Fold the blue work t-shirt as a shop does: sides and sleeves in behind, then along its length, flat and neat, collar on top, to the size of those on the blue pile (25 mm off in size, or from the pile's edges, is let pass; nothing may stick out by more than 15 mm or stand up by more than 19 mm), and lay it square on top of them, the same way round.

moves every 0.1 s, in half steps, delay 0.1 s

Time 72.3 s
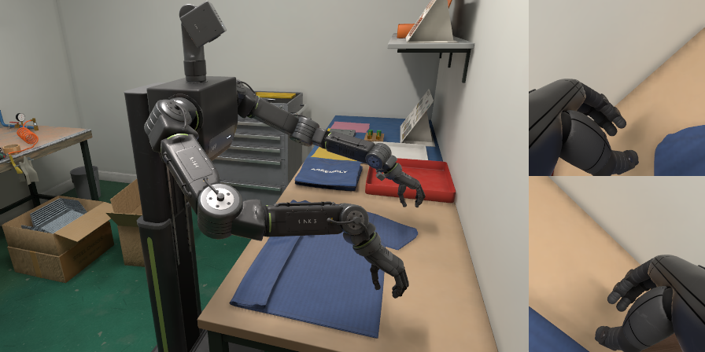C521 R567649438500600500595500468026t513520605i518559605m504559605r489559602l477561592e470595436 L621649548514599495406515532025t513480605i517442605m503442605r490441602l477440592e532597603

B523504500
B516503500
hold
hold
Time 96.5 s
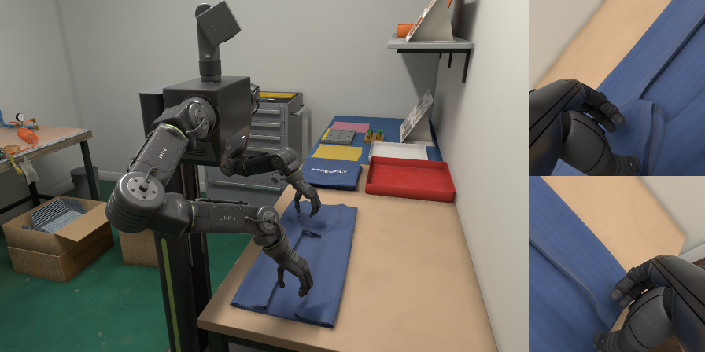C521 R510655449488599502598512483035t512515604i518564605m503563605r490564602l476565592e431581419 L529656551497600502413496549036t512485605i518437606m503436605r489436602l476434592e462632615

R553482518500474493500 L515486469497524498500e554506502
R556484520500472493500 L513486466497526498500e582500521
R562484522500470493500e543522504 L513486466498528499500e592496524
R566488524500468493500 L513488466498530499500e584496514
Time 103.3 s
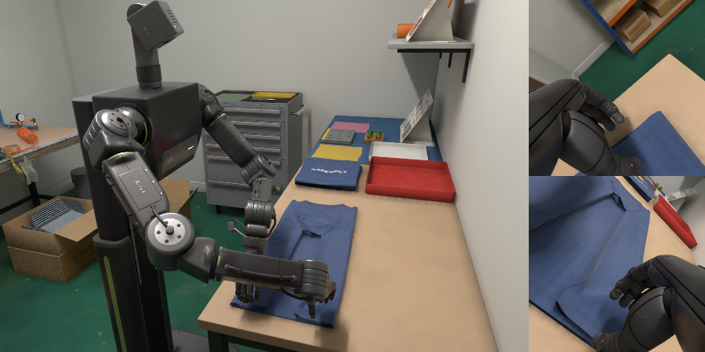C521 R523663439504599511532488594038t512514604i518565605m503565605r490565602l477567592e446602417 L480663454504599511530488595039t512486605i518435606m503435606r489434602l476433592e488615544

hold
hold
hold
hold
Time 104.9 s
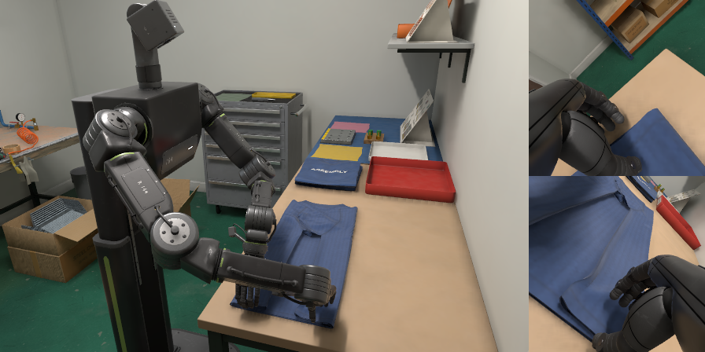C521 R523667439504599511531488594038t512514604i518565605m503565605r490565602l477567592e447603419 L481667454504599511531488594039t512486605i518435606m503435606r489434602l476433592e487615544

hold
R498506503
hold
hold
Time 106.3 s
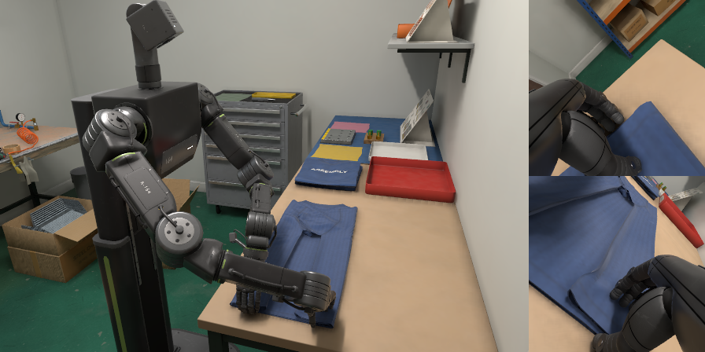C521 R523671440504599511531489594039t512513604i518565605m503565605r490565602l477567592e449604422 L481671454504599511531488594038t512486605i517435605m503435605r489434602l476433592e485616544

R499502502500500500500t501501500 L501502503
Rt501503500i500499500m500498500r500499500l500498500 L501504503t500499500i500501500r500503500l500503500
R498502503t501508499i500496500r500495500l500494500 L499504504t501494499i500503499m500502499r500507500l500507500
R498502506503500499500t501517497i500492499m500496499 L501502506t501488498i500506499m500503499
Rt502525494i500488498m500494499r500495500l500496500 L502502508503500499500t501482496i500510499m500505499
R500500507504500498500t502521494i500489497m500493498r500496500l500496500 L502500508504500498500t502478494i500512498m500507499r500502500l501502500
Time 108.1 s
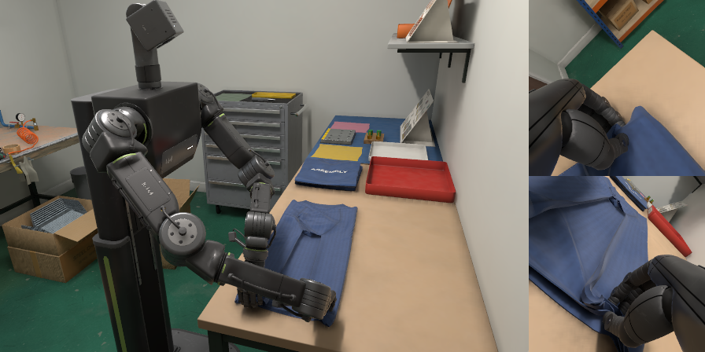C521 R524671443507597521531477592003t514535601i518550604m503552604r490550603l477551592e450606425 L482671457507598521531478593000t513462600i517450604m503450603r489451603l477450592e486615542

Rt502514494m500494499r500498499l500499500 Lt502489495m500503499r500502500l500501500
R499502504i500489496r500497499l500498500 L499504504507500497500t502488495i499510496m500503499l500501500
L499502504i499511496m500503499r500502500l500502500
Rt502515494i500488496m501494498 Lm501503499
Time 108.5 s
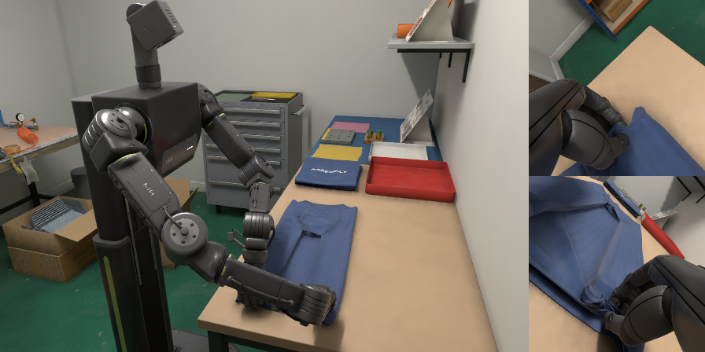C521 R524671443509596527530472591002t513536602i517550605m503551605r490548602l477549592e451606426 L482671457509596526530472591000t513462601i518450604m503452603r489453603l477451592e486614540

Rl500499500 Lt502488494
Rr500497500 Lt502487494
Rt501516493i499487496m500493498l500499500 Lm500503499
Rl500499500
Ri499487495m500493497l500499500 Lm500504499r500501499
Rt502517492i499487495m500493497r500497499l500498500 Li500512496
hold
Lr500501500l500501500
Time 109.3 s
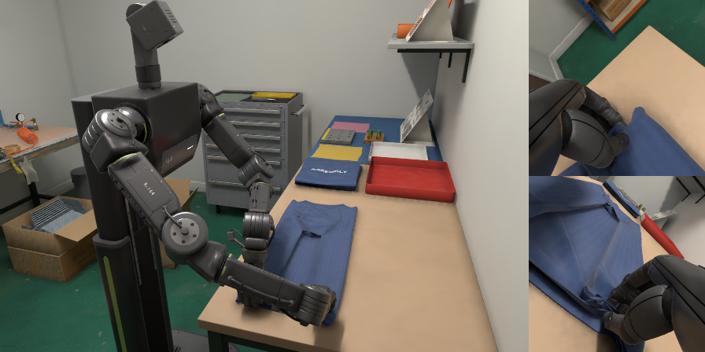C521 R524671443509596527530472591002t514535603i518549605m503550605r489546603l477546592e451606426 L482671457509596527530472591000t513462601i518450605m504452604r489455602l477453592e486614540

hold
Lt502486494i499512496
hold
Lm500504498
Lt502485493i499513495r500501500l500501500
Rt501518492 Lm500505498
hold
hold
Ri498486495m501493497 Lr500501500
hold
Rr500497499
Rm500492497
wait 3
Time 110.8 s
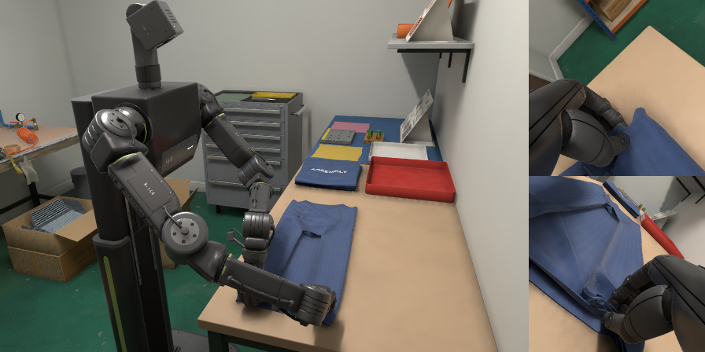C521 R524671443509596527530472591002t513535603i517549606m503549605r489545603l477545592e451606426 L482671457509596527530472591000t514462602i518451605m503454604r489456602l476455592e486614540

R499502502500500500500t502519491
R499498502 L502500504
R499490504497500501500 L501492506499500502500
R500482507l500499500 L503484507496500502500
R500474507494500501500 L502474508e516492515
R501468510494500501500 L502468511494500501500e522486517
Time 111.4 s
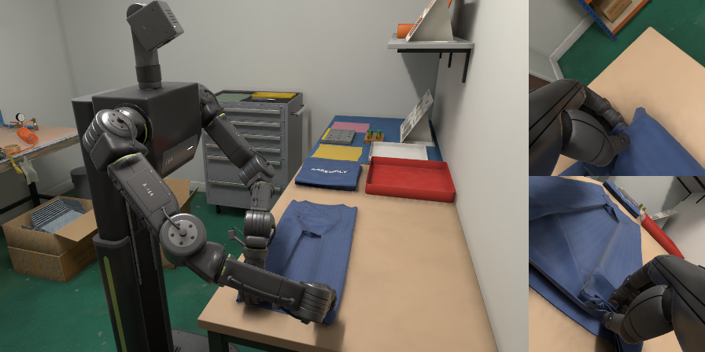C521 R524670444509596526530473591001t513535603i517549606m503549605r489544602l476544592e450606425 L482670458508596526530473591000t514462602i518451605m503454604r489457602l476455592e487614540

R501464513493500503500 L503464514494500501500e527482520
R500462514493500503500 L502464516493500503500e526482522
R501462517493500503500 L503464517493500503500
R501460517492500502500 L503462517491500503500
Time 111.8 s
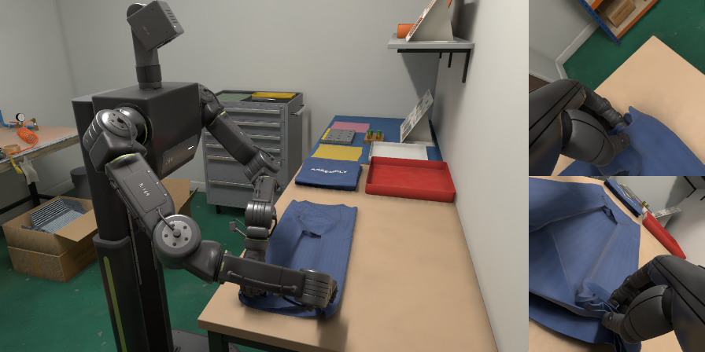C521 R525664445507597522531476592001t513535603i517549606m503549605r489544602l476544592e448605422 L483664459508597523530476592000t514462602i518451605m503454604r489457602l476455592e491612544

R502458518492500502500 L503460517491500503500
R504458519492500502500 L505458518491500503500
R505456522491500503500 L506458520492500502500e528480530
R506456523491500503500i500486494 L506456523491500503500e533472534
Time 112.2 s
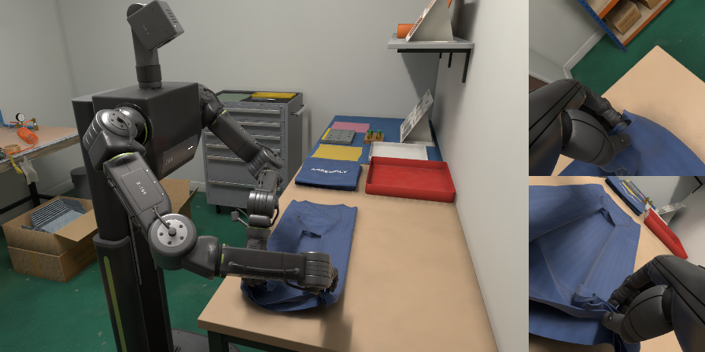C521 R526658448506598518531481593001t513535603i517549606m503549605r489544602l476544592e446603419 L484658462506598518531481593000t514462602i518450605m503454604r489457602l476455592e494610548

R507454526491500503500 L506454528491500503500e532472538
R507452529491500503500 L508452532489500505500
R507450533488500504500 L510452533489500505500
R509446534488500504500 L510450535488500504500
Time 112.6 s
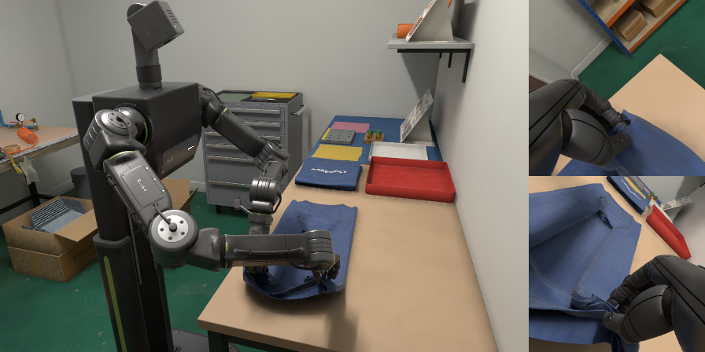C521 R527651451504599512531487594001t513535603i518549606m503549605r489544602l476544592e447600417 L485650466504599512531487594000t514461602i518450605m503454604r489457602l476455592e498606554

R509446537488500504500 L509448537488500504500
R511444538488500504500 L511446538487500506500
R511444541485500505500 L511444541487500506500
R510448535488500504500 L510450535488500504500
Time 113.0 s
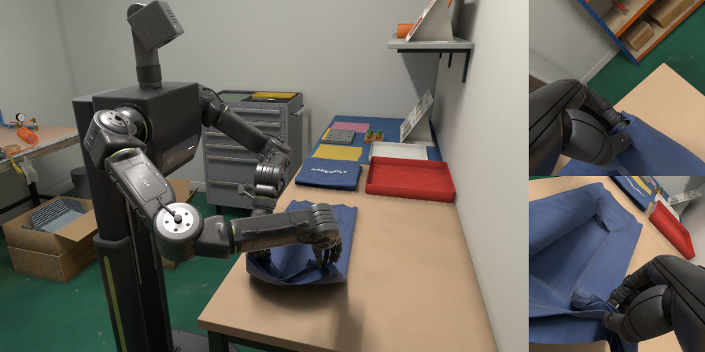C521 R529642457502600505532495595001t513535603i518549606m503549605r489544602l476544592e450596417 L487642471502600505531495595000t514461602i518450605m503454604r489457602l476455592e501605563

R507464526491500503500 L507466526
hold
hold
hold
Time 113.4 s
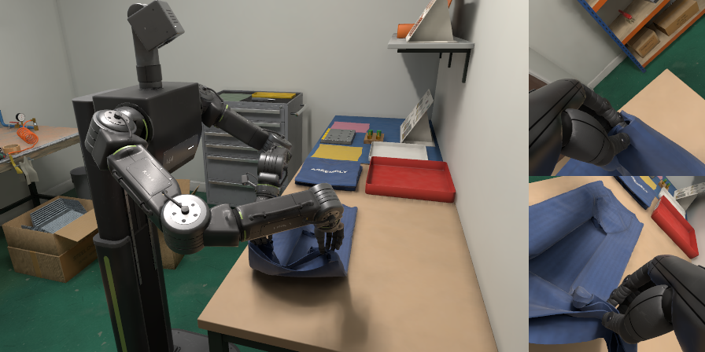C521 R530636461500600500532500595001t513535603i518549606m503549605r489544602l476544592e454593418 L488637475500600500531500595000t514461602i518450605m503454604r489457602l476455592e502603569

hold
hold
hold
hold
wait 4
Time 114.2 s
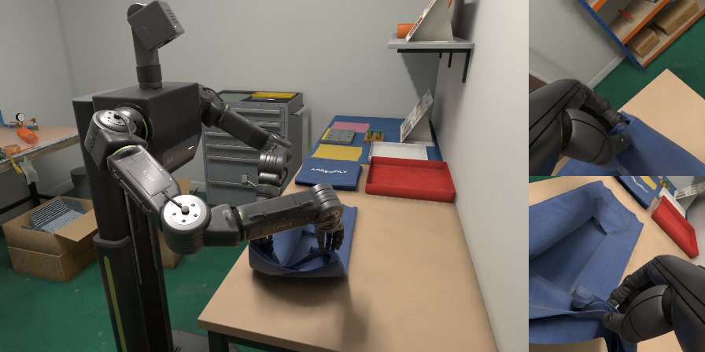C521 R530637461500600500532500595001t513535603i518549606m503549605r489544602l476544592e454593418 L488637475500600500531500595000t514461602i518450605m503454604r489457602l476455592e502603569

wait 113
R501480513498500499500e510484499 L501482513497500501500
R505462522496500499500e519470500 L505464522494500501500
R508448532494500501500e528456501 L508448532493500503500
R509444537493500503500e531456508 L509444537493500503500
R509446537e532454509 L511446538493500503500
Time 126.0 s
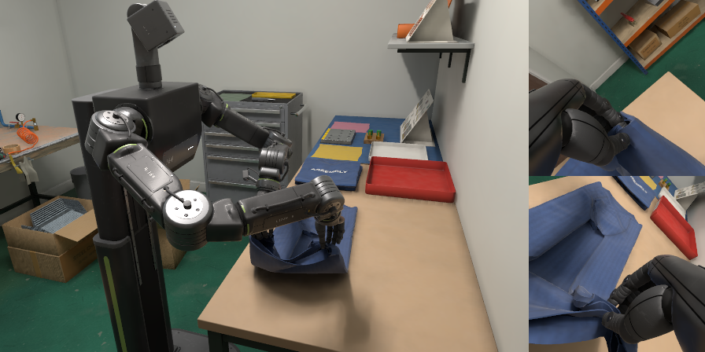C521 R531632463500600498532502595001t513535603i518549606m503549605r489544602l476544592e456589418 L489632477500600498531502595000t514461602i518450605m503454604r489457602l476455592e503601572

R509446537494500501500e531452511 L511448538
R511450538494500501500e531454515 L509450537496502502500
R511450538494500501500e531454518 L509452537496502502500
R511452538493500503500r500499500e532450521 L511454538493500503500
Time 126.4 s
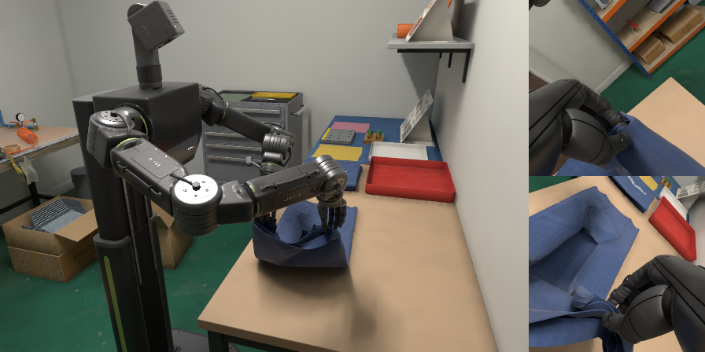C521 R533624469499600495531505595001t513535603i518549605m503549605r489543602l476544592e461582419 L491624483498600495531505595000t514461602i518450605m503454604r489457602l476455592e504598579

R510454540 L512454539
R510456540494500501500 L511456541494500501500
R510458543494500501500e529460529 L511458541494500501500
R511458541494500501500e530454531 L511460541494500501500
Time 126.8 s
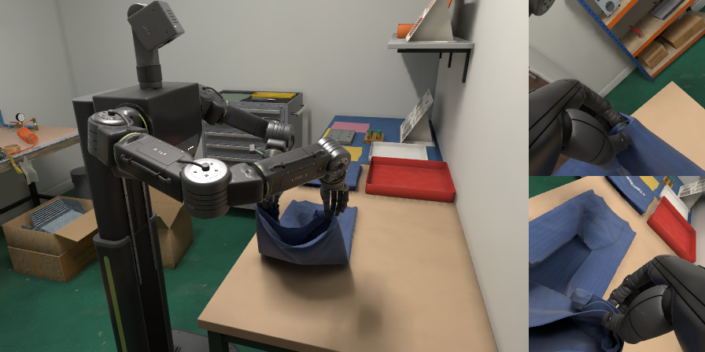C521 R535616475497600492531509595001t513535603i518549605m503549605r489542602l476544592e465574422 L493616489497600492531509595000t514461602i518450605m503454604r489457602l476455592e504594585

R511458541494500501500 L511460541495500504500
R510460543494500501500 L511462541496500502500
R512462544494500501500e525462538 L510464543496500502500
R512464544e527460542 L512466544494500501500
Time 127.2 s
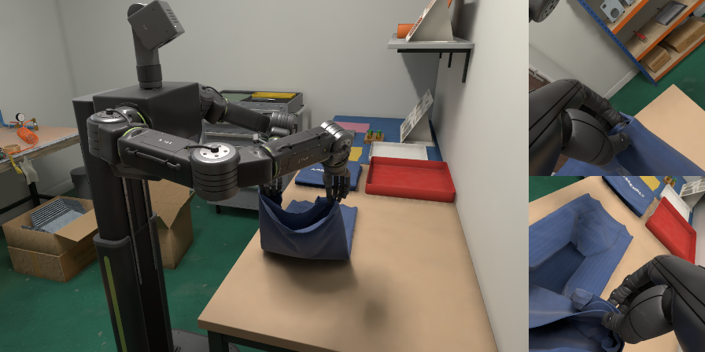C521 R537610482496599489531512594001t513535603i518549605m503549605r489542602l476544592e470568427 L495610496496599489531512594000t514461602i518450605m503454604r489457602l476455592e503591593

R511466541496500502500e525462543 L513466542
R507474529497500501500 L509474530
L502488516
R499494504
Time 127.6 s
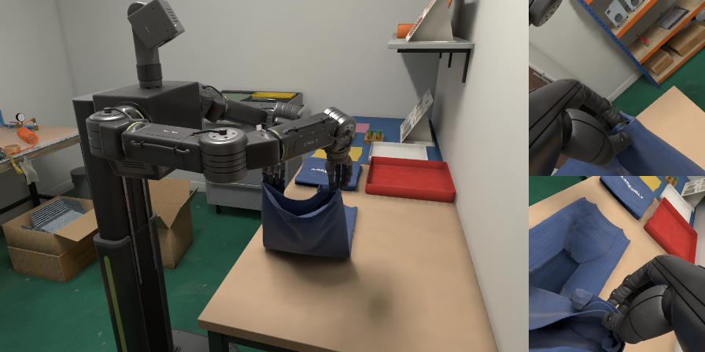C521 R539605489495599486531515594001t513535603i518549605m503549605r489542602l476544592e473562433 L497605503496599486531515594000t514461602i518450605m503454604r489457602l476455592e501588600

hold
hold
hold
hold
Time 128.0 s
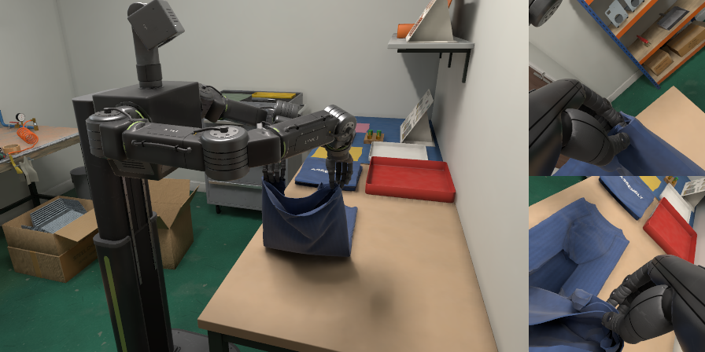C521 R539604489495599486531515594001t513535603i518549605m503549605r489542602l476544592e474561434 L498604503496599486531515594000t514461602i518450605m503454604r489457602l476455592e501587600

R496498499
R494498498 L497500498
hold
R495500497
L497498498
hold
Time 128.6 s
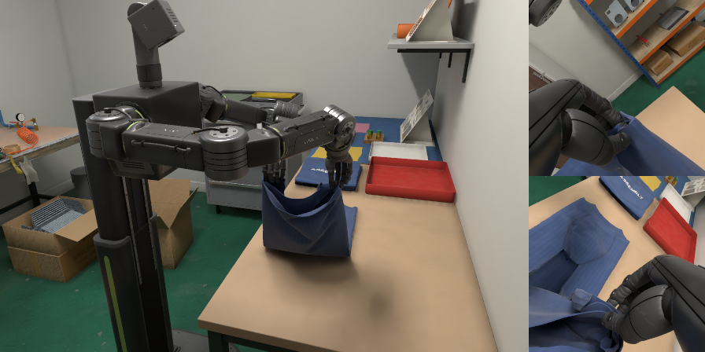C521 R539604489495599486531515594001t513535603i518549605m503549605r489542602l476544592e473561433 L497604503496599486531515594000t514461602i518450605m503454604r489457602l476455592e501587600

hold
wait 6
R497488505 L497490505499500502500
R498478511497500501500e506478513 L498480511497500501500e499496504
R500468514e508464520 L499470516496500502500e498488513
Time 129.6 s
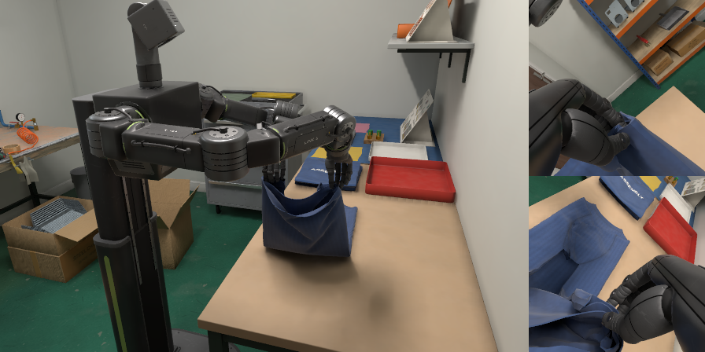C521 R539604489495599486531515594001t513535603i518549605m503549605r489542602l476544592e473561433 L497604503495599486531515594000t514461602i518450605m503454604r489457602l476455592e501587600

R501464517494500501500e510458525 L501464520
R501462517e511462527 L502464518497500501500
R501466517e510468525 L502468516497500501500
Re506484516 L499478509
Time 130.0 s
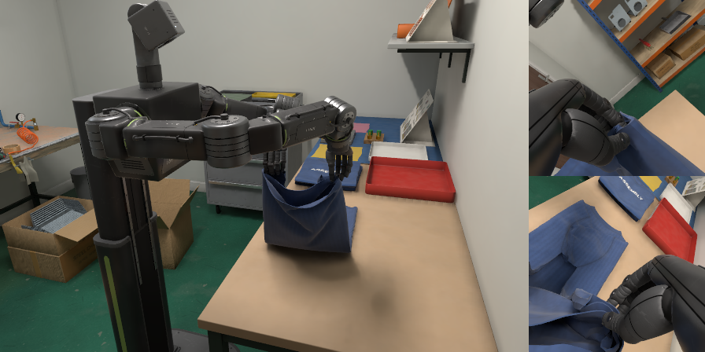C521 R540599492495599484531517594001t513535603i518549605m503549605r489542602l476544592e475555436 L498599506495599484531517594000t514461602i518450605m503454604r489457602l476455592e501585603

R498488503
hold
hold
hold
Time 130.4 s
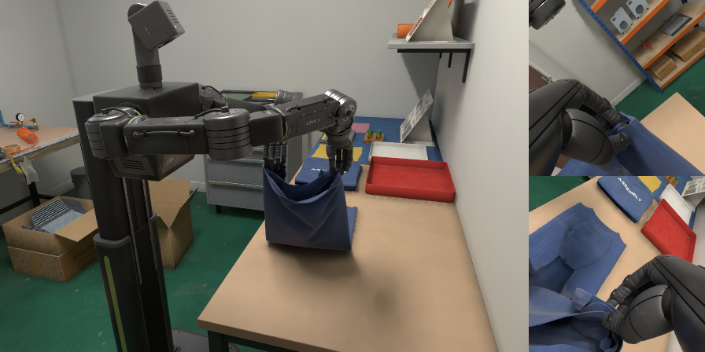C521 R540596493495598483531517594001t513535603i518549605m503549605r489542602l476544592e475553438 L498596507494598483531518594000t514461602i518450605m503454604r489457602l476455592e501584604

hold
hold
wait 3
B500505500
B500515500
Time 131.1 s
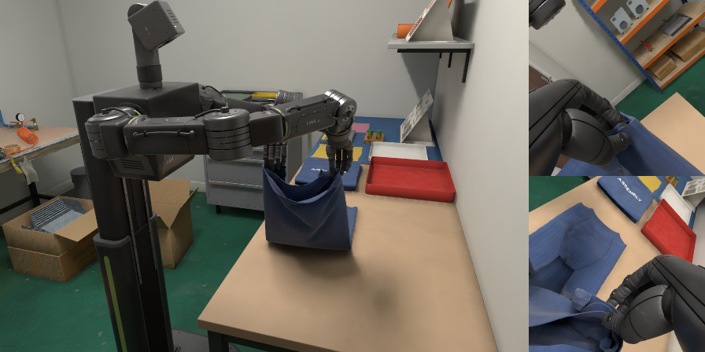C521 R540596493495598484531517594001t513535603i518549605m503549605r489542602l476544592e475553438 L498596507494598483531518594000t514461602i518450605m503454604r489457602l476455592e501584604

R498498503 L498498503 B500527499
R501498510497500501500 B500538499
B499548499
B499555500
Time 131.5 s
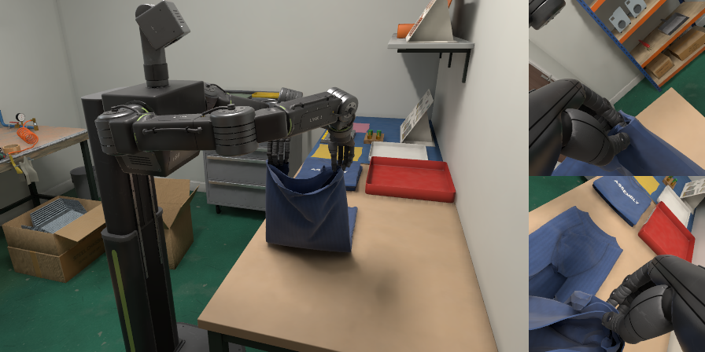C521 R544596504495598484531517594001t513535603i518549605m503549605r489542602l476544592e478553447 L502596518494598484531517594000t514461602i518450605m503454604r489457602l476455592e504584613

B499558499
B500558499
B500556499
B500551500
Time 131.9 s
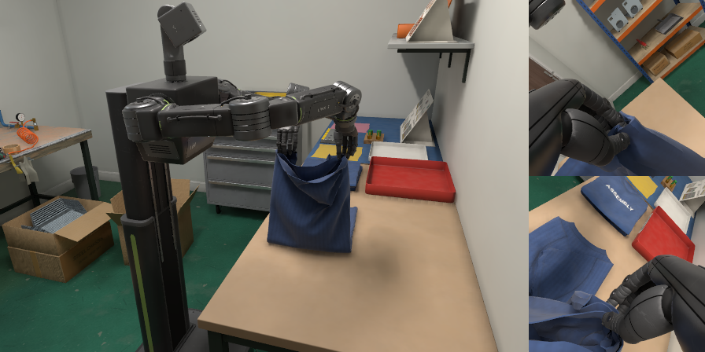C521 R551596528494598483531518593001t513535603i518549605m503549605r489542602l476544592e485553470 L510596542494598483531518593000t514461602i518450605m503454604r489457602l476455592e512584635

B500543500
B500533500
B500521499
hold
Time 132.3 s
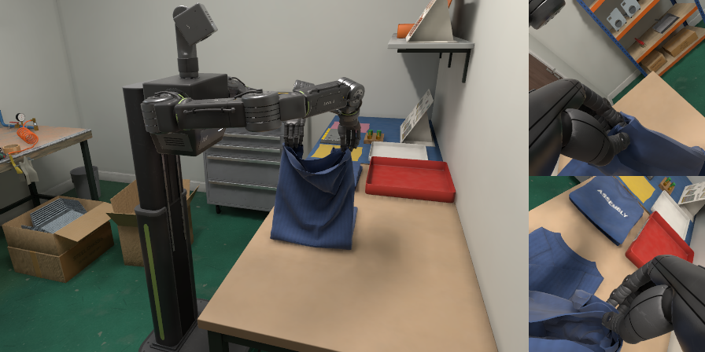C521 R557596544494598482531518593001t513535603i518549605m503549605r489542602l476544592e491553487 L515596558494598483531518593000t514461602i518450605m503454604r489457602l476455592e518584652

hold
hold
hold
hold
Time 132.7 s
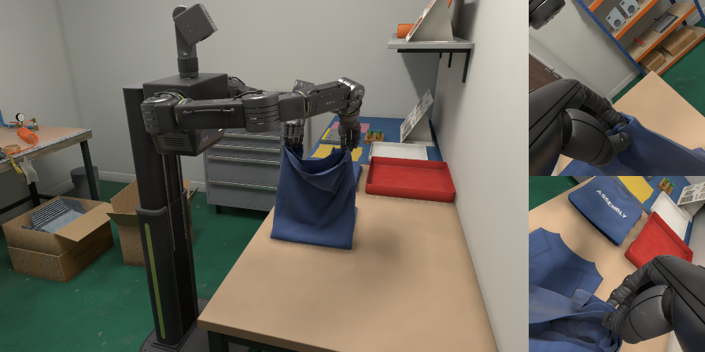C521 R557596542494598483531518593001t513535603i518549605m503549605r489542602l476544592e492553488 L515596557494598484531517593000t514461602i518450605m503454604r489457602l476455592e519584654

hold
hold
hold
hold
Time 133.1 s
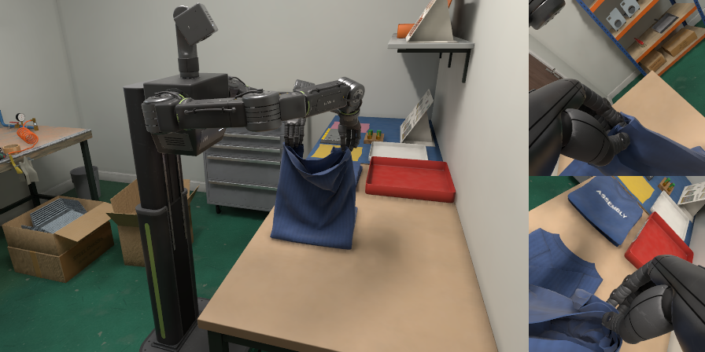C521 R557596544494598483531518593001t513535603i518549605m503549605r489542602l476544592e492553489 L515596559494598483531518593000t514461602i518450605m503454604r489457602l476455592e519584655

hold
hold
hold
hold
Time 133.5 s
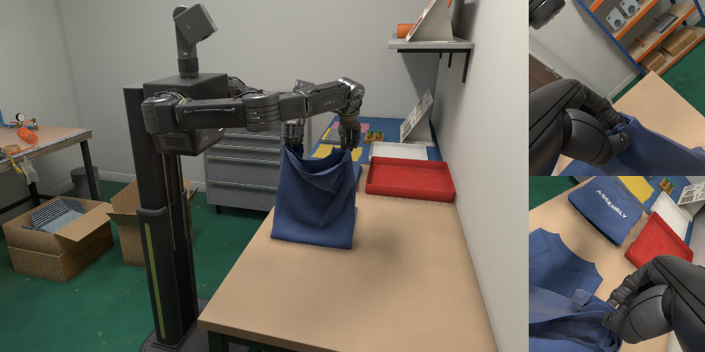C521 R557596544494598483531518593001t513535603i518549605m503549605r489542602l476544592e492553489 L515596558494598483531518593000t514461602i518450605m503454604r489457602l476455592e519584654

hold
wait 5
R497498498
R495498497 L495498497 B500501500
R494498494 L494498494 B500502500
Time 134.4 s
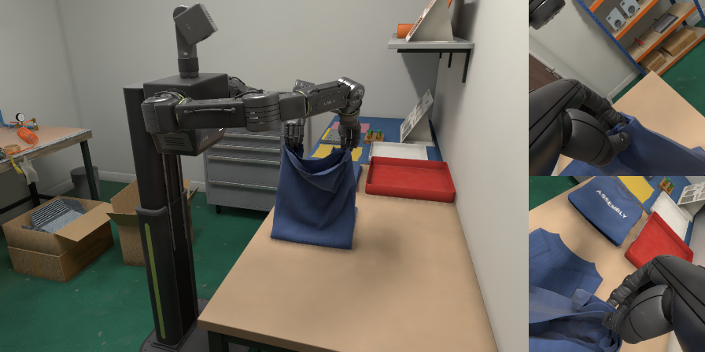C521 R557596544494598483531518593001t513535603i518549605m503549605r489542602l476544592e492553489 L515596558494598483531518593000t514461602i518450605m503454604r489457602l476455592e519584655

R493498493 L494498491 B500503500
R494498491 L494500491 B500504500
R492498487 L493500488 B500506500
R491500485 L491498485 B501507500
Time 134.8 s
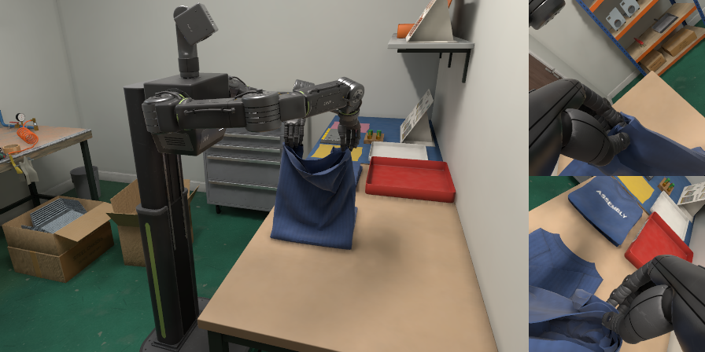C521 R557596544494598483531518593001t513535603i518549605m503549605r489542602l476544592e492553489 L515596558494598483531518593000t514461602i518450605m503454604r489457602l476455592e519584655

R490500482 L490498482 B501508500
R490500479 L490498479 B501509500
R488498475 L489500476 B500510500
R486496474 L486498474 B500511501
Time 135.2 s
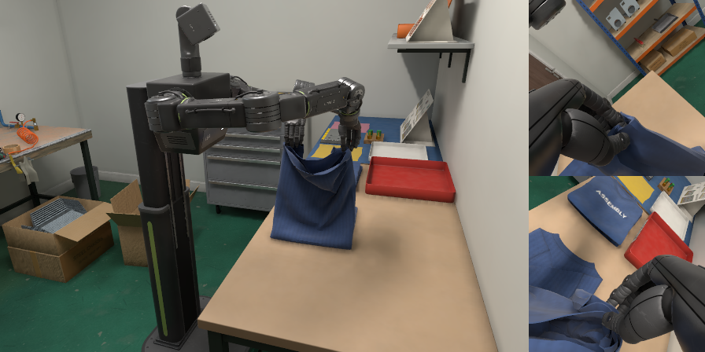C521 R557596544494598483531518593001t513535603i518549605m503549605r489542602l476544592e492553489 L516596558494598483531518593000t514461602i518450605m503454604r489457602l476455592e522585655

R484498473 L484498473 B500512501
R484498470 L485498471 B501512500
R485500468 L485498468 B501513500
R485498464 L484500466 B501514500
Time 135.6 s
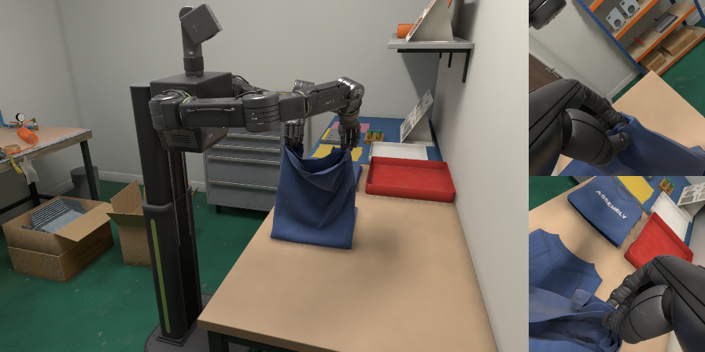C521 R557596544495598483531518593001t513535603i518549605m503549605r489542602l476544592e492553490 L515596559494598483531518593000t514461602i518450605m503454604r489457602l476455592e526585655

R484498463 L483500465 B501515500
R483498465 L483498465 B501516500
R481498464e482496473 L481498464 B500516501
R482498462 L482498462 B500517501
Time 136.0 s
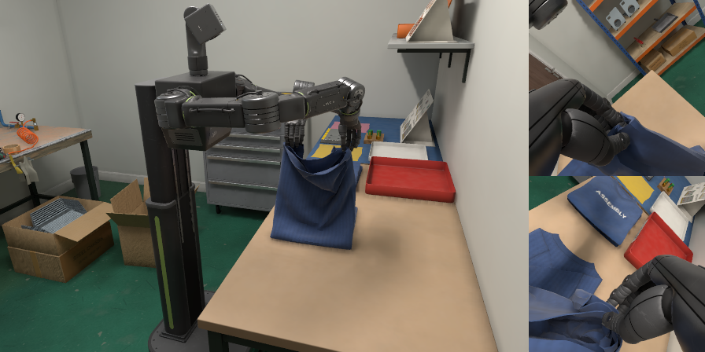C521 R557596544495598483531518593001t513535603i518549605m503549605r489542602l476544592e492554491 L516596559494598484531517593000t514461602i518450605m503454604r489457602l476455592e530586655

R480498461 L480498461 B501517500
R480498458 L481498459 B501517500
R481500459 L483500457 B501517500
R480500458 L480500458 B501518501
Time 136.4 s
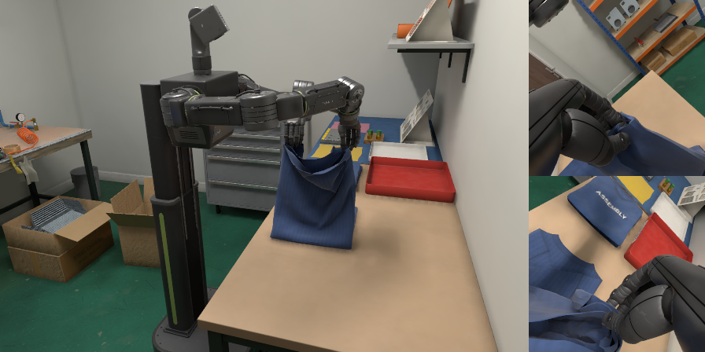C521 R557596545495598483531518593001t513535603i518549605m503549605r489542602l476544592e491553493 L516596559494598484531517593000t514461602i518450605m503454604r489457602l476455592e534587654

R480498458 L480498458 B501518500
R480498458 L480498461 B501518500
R480498458 L480498458 B501518500
R480498458 L480498458 B501517501
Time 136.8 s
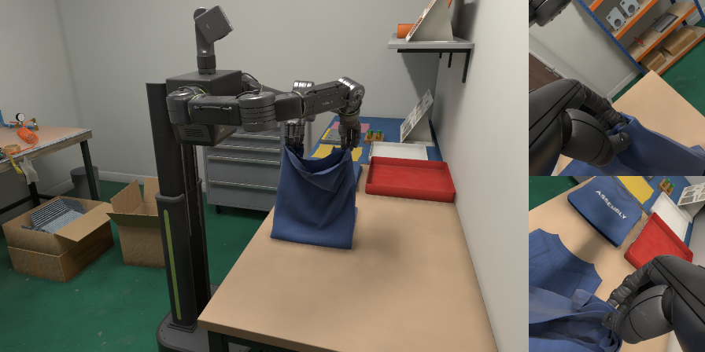C521 R557596545495598483531518593001t513535603i518549605m503549605r489542602l476544592e490554495 L516596559494598484531517593000t514461602i518450605m503454604r489457602l476455592e538587654

R480498461 L481498459 B501517501
R480498461 L480500461 B501517500
R482498462e482500481 L482498462 B501517500
R484498463e480494482 L481498464 B500516500
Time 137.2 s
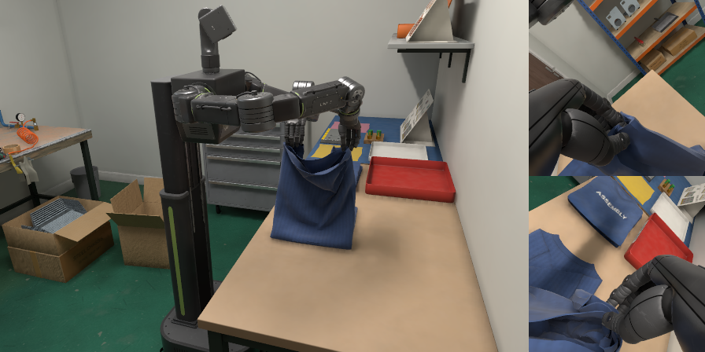C521 R557596544495598483531518593001t513535603i518549605m503549605r489542602l476544592e489555497 L516596559494598484531517594000t514461602i518450605m503454604r489457602l476455592e542587653

R483498465e482498483 L483498465 B500515500
R483500465e479502484 L481500466 B501515500
R481498466 L483498467 B501514501
R485500468 L486500470 B501514501
